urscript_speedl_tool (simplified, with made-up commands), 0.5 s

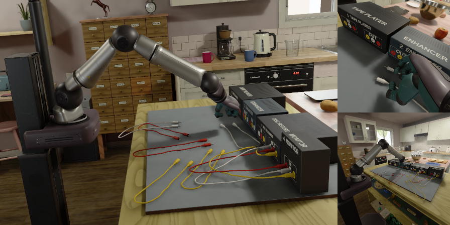R 203 479 1515, -14 91 39, 94 1 33, 11, tips 18 29 106, 18 66 108, 7 44 74, -10 40 66, -21 39 59. Base. Camera 547, -2 28 96, 100 8 0

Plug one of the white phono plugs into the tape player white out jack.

speedl(in_tool([-0.003, -0.001, -0.002, 0.00, 0.00, 0.00]), a=5)
rq_move(225)
set_thumb([0.000, 0.000, 0.000])
set_index([0.000, 0.000, 0.000])
set_middle([0.000, 0.000, 0.000])
set_ring([0.000, 0.000, 0.000])
set_little([0.000, 0.000, 0.000])
set_base([0.000, 0.029, 0.000])
